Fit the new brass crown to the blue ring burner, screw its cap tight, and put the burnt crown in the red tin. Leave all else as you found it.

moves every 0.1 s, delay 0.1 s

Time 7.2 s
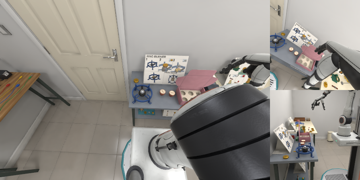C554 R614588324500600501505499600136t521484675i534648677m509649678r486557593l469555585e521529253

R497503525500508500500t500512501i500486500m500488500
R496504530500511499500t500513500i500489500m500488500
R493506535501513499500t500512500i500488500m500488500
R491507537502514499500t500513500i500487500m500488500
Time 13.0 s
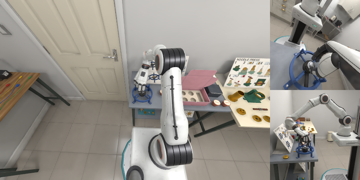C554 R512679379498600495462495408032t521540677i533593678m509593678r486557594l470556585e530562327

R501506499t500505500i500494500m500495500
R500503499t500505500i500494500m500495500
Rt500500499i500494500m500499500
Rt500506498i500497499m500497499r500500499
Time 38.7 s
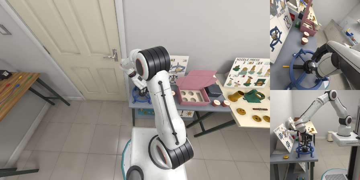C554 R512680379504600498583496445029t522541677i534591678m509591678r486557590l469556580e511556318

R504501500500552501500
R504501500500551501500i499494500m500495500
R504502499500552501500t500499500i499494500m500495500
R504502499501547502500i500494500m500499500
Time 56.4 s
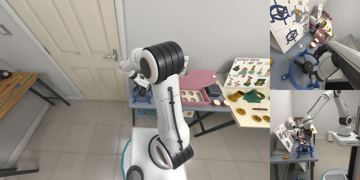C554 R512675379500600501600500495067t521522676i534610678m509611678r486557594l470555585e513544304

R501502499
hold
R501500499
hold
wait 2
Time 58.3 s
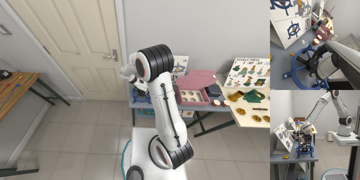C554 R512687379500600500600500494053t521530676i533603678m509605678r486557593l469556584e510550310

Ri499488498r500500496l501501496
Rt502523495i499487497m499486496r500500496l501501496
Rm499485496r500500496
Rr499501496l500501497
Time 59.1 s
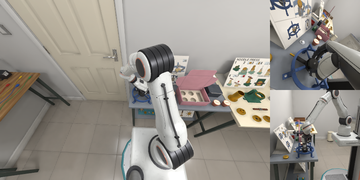C554 R512686379500600500600500494050t521532676i534602678m508604678r486558583l470558575e510549310

R500487499
R501489499i498488498m500487496r500502498l500501499
R501488499
R501487499
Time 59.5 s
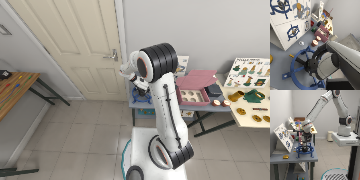C554 R511682379500600500600500494049t522532676i534601678m508603678r486559580l469559573e511547308

R505486499
R511485499
R520484499500501500500
R529484498500502500500
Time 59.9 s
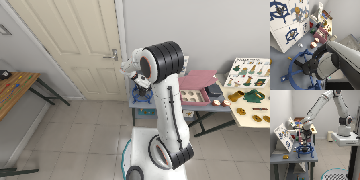C554 R514676379500600500600500494049t522531676i534601678m508603678r486560579l469560573e514545305

R539487496500503500500
R546493492500504500500
R548504487500506500500
R547515483500506499500
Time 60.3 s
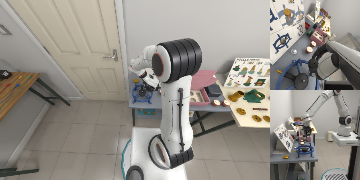C554 R531672377499600500599501489049t522531676i534601678m508603678r486560579l469560573e521540301

R544523480500506499500
R542526479500505499500
R537528480500504499500
R532529482500504499500
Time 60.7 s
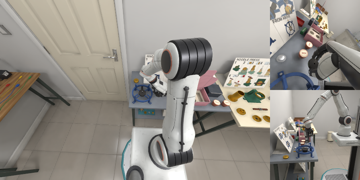C554 R550683369499600500598501481049t522532676i534601678m508603678r486560579l469560573e528540302

R527528484
R523525486500502499500
R515522490
R508520495
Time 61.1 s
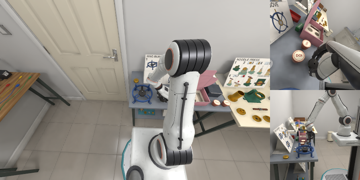C554 R561694363499600500597501478049t522532676i534601678m508603678r486560579l469560573e532543308

R503515498
R501511499t501518496i499491498m501490497r499501500
R500506499t500506499i499497499m500497499r500501500
Rt500499500i500501500m500501500r500499500
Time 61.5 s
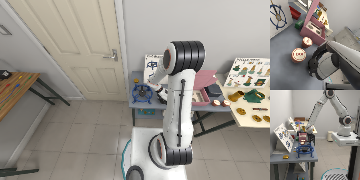C554 R562701363499600500597501478050t522531676i534601678m509603678r486560580l469560573e532547313

Rt500499500r500499500
Rt500499500i500502500m500502500
Rt500498500i500502500m500502500
Rt500496500i500505500m500505500r500500502l500499502
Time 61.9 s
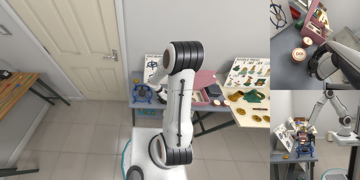C554 R562701363500600500597500478054t521529676i534603678m508605678r486560580l469560573e532548314

Rt500495500m500503500r500497504l500500504
Rt500497500r500498508l500498505
Rl501497508
Rr500500504l502496505
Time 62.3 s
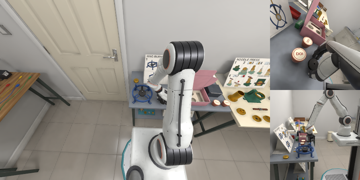C554 R562701363500600500597500478062t521525676i534608678m508609678r486557586l468558577e532548314

Rm501500500r500500503l501499503
Rr500500503l501500503
Rr500500503
Rr500500503
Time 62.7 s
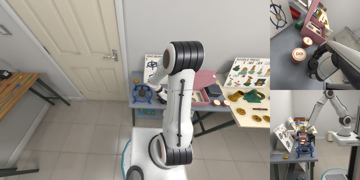C554 R562701363500600500597500478063t521524676i534608678m509609678r486557590l470556583e532548314

R500498499r500500503
R500490499
R499480500500499500500
R492473506500494500500
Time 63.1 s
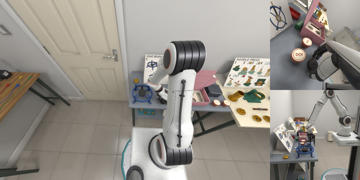C554 R562698363500600500598500478063t521524676i534608678m509609678r486557594l470556584e532547312

R484470514500488500500t500498500i499503500m500502500
R476467521500483500500
R470465526500480500500
R465466528500478500500
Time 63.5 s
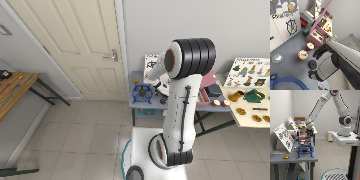C554 R554685370500600500600500498066t521523676i533610678m509610678r486557594l470556584e530540303

R463470529500479500500
R460476531500480501500
R460484532500481501500
R459489535500482501500
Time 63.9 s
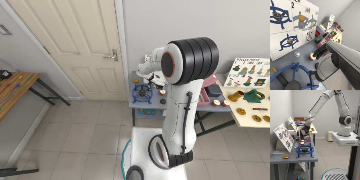C554 R538673383500600499596500528067t521523676i533611678m509610678r486557594l470556584e526537297

R460493537500483501500
R460496539501482501500
R461500538501482501500
R460504538501483501500
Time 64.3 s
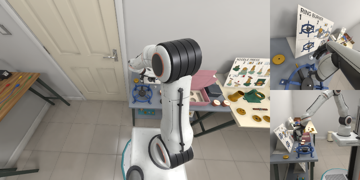C554 R520671399501600499585500553067t521523676i533611678m509610678r486557594l470556584e521540301

R462508537501484501500
R466515537501484501500
R471521537502486502500
R481525533502490502500
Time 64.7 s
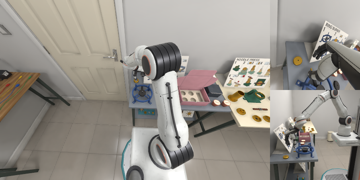C554 R504676415501600498570500572067t521523676i533611678m509610678r486557594l470556584e515548311

R489525529502493501500
R495524522502495501500
R498522516
R500517507501499501500
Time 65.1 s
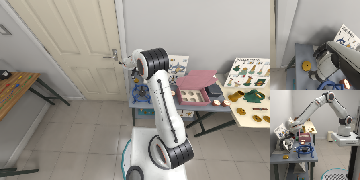C554 R498686427501600499562500579067t521523676i533611678m509610678r486557594l470556584e512558320

R501512502
R502507499
R502503499
R501501499
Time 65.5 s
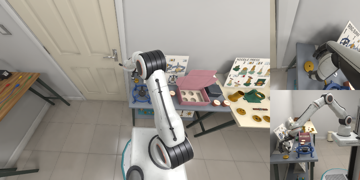C554 R498691428500600499562500579067t521523676i533611678m509610678r486557594l470556584e511562324

hold
hold
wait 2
R500506498
R498513497
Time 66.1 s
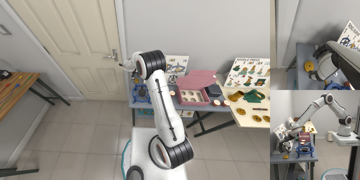C554 R498691428500600500562500579067t521523676i533611678m509610678r486557594l470556584e511562324

R498517497
R498516499t500503500i500498500m500497500
R500514499t500506500i500495500m500495500
R500509499m500495500
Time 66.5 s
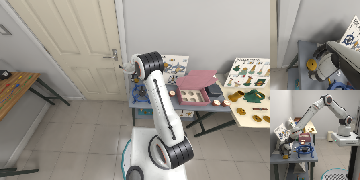C554 R497698428500600499562500579066t521523676i533610678m509610678r486557594l470556584e509566326

R501505499t500504500i500496500m500495500
R501502499t500503500i500496500m500495500
R501501499t500503500i500496500m500499500
Rt500504500i500496500m500501500
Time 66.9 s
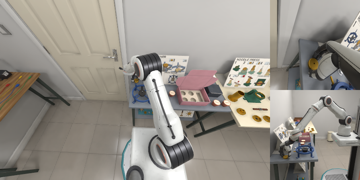C554 R497701428500600499562500579055t521528677i533605678m509604678r486557594l470556584e509568327

R501501499501500500500i500496500
Ri500499500m500497499
Rt502514498i500495499m499492498r500500497l500500498
Rt503523495i499491498m499488497r500500496l501500496
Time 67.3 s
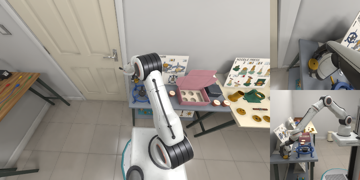C554 R497701428500600500561500579053t521528677i533602678m509604678r486557594l470556584e509568327

Rt503526494i499489498m499488497r500500496
Rt503526494i499489498m500488497r500500496l501501496
R501499499i499488498r500500496l501501496
R501493499m500488497r500500496
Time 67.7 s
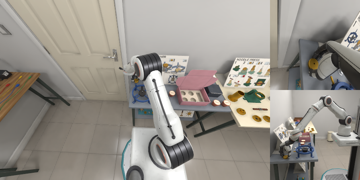C554 R497701428499600500561500579049t521531676i534600678m508602678r486557589l470556580e509568327

R502484498500501500500t502525494r500501496l500501497
R503473494500504500500m500487496r499501496l500500497
R505466488500508500500
R508460481500513500500r499501497l500501497
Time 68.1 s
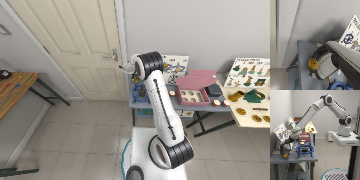C554 R497695427500600500564500577049t522531676i534601678m509602678r486557584l470558576e510564324

R511457475500517500500
R513459468500520500500
R515464463499522500500r500502498l500501499
R517470457498524499500
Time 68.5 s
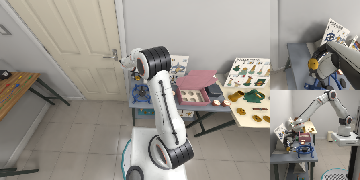C554 R501679417499600502580500560049t522531676i534601678m509602678r486558581l469559573e512553315

R517478453498525499500
R514490452499525500500i498488497r500502499
R512499452499524500500
R510506456498522500500
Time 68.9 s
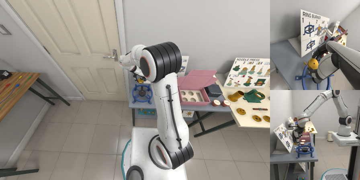C554 R508670398499600502596500528049t522531676i534601678m509602678r486560579l469559572e514545306

R508509462498519499500
R506511471498515499500
R504512479498510500500
R503512488498505500500
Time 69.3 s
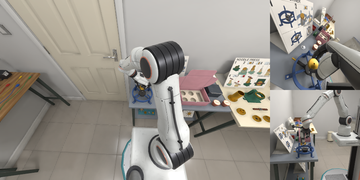C554 R511673382500600502600500499049t522531676i534600678m509602678r486561579l469559572e513544304

R502510495499502500500
R501506499
R501502499
hold
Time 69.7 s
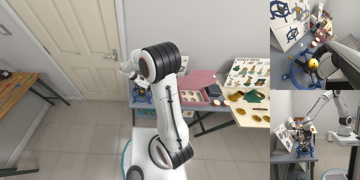C554 R512678379500600500600500494049t522531676i534600678m509602678r486561579l469559572e513546306

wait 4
R501500499
R501502499
R501504499t501524494
R501504499
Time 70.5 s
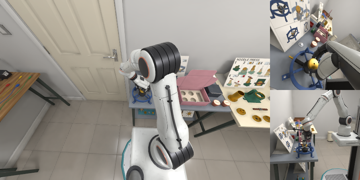C554 R512679379500600500600500494049t522531676i534600678m509602678r486561579l469559572e512546306

R501504499
R501503499
R501503499
R501503499
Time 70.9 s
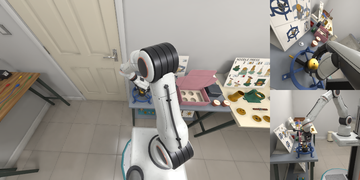C554 R512681379500600500600500494049t521531676i534600678m509602678r486561579l469559572e512547307

R501504499
R501504499
R501503499
R501503499
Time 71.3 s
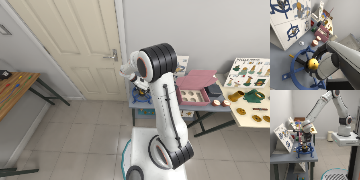C554 R512683379500600500600500494049t521531676i534600678m509602678r486561579l469559572e511548309

R501503499
R501504499
R501504499
R501504499
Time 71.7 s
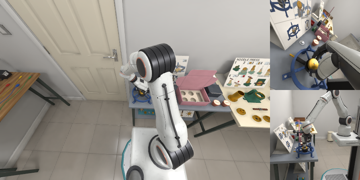C554 R512685379500600500600500494049t521531676i534600678m509602678r486561579l469559572e511549310

R501502499
hold
hold
R501499499
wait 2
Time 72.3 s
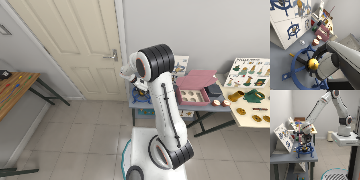C554 R512686379500600500600500494049t521531676i534600678m509602678r486561579l469559572e511549310

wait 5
Rt501519496i499491498m500491497
Rt500506499i500497499m500497499
Rt500499500i500501500m500501500
Rt500499500m500501500
Rt500499500i500502500m500502500
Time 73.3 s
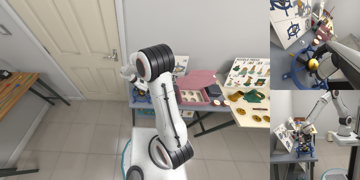C554 R512686379500600500600500494051t521529676i534601678m509602677r486561579l469559572e511549310

Rt500499500i500503500m500503500
Rt500496500i500506500m500505500r500499502l500499502
hold
Rr500497509l501497507
